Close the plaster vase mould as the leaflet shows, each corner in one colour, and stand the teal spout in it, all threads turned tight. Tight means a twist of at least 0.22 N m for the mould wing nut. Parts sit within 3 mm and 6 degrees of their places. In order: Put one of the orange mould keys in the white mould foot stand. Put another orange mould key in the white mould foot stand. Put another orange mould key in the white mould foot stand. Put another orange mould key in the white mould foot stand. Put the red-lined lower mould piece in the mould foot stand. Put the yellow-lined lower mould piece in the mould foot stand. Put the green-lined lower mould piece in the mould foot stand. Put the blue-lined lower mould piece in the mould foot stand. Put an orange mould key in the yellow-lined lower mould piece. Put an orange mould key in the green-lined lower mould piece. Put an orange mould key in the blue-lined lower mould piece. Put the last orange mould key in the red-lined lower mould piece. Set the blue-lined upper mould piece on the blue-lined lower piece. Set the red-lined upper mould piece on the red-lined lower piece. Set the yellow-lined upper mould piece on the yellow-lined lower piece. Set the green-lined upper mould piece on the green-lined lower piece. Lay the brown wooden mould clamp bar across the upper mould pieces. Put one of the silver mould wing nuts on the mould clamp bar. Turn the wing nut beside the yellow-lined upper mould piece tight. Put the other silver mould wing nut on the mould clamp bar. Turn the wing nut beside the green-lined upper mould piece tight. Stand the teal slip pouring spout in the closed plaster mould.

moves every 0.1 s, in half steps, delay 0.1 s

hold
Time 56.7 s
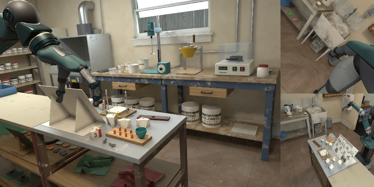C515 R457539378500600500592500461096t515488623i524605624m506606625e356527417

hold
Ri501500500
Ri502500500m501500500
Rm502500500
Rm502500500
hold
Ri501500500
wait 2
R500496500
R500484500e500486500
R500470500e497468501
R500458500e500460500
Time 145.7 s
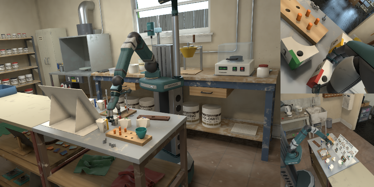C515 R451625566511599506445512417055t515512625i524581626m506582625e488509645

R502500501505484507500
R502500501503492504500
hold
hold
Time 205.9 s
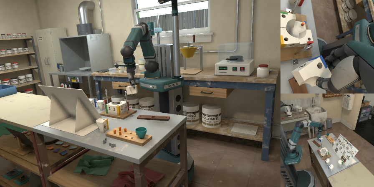C515 R481581595518594473497528596023t515527624i524568626m507563625e504492661

R444490577501520498500
R439514569501522498500
R438536564501524498500
R440552556501522498500
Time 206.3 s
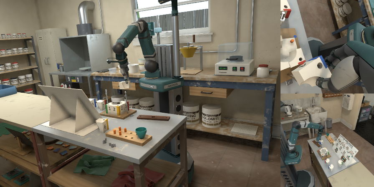C515 R468579613516594470511528595023t515527624i524568626m507563625e502487672

R444562549502520496500
R449570543504518497500
R454576539504516497500
R468566526501512498500
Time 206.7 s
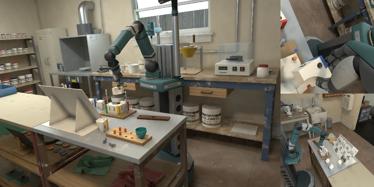C515 R455592625513594469526527593023t515527624i524568626m507563625e494490672

R483550514500506500500
R495526504
R500508500500502500500
hold
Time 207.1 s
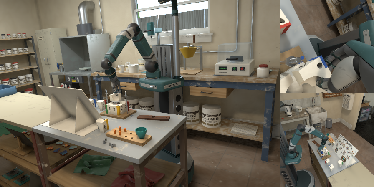C515 R450603629513594469531526591023t515527624i524568626m507563625e487493669

hold
R503498499500500500500
hold
hold
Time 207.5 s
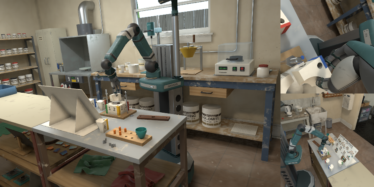C515 R450603629513594469532525591023t515527624i524568626m507563625e487493669

hold
R500498500
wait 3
R501502498
R501508498
R500516500
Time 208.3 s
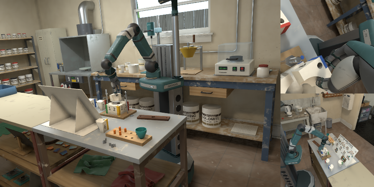C515 R450603629513594469532525591023t515527624i524568626m507563625e487493669

R500524500
R500526500
R500526500
R502520496
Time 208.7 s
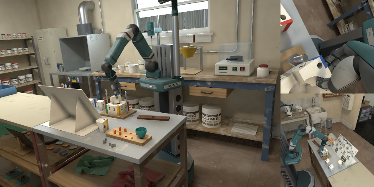C515 R450608629513594469532525591023t515527624i524568626m507563625e486495667

R502514492500498500500
R501512494
R501514498
R501514498t504526491m499487494
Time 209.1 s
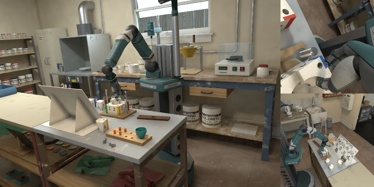C515 R450612628513594470531525592023t515527624i524568626m507563626e484496665

R501514498
R502516496
R504516497499498502500
R503510499
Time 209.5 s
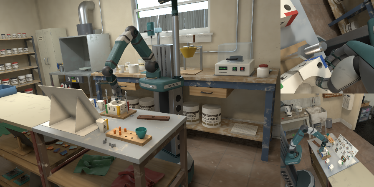C515 R451615627513594470531525592023t516527624i524568626m507563625e483498663

R500502500500500500500
hold
hold
Rt502520494i499489497m499491496
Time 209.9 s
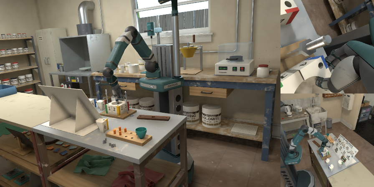C515 R451617627513594470530525592023t516527624i524568626m507562625e483498663

Rt501507499i500496499m499497499
Rt500499500i500501500m500501500
Rt500497500i500503500m500503500
Rt500496500i499505500m501505500
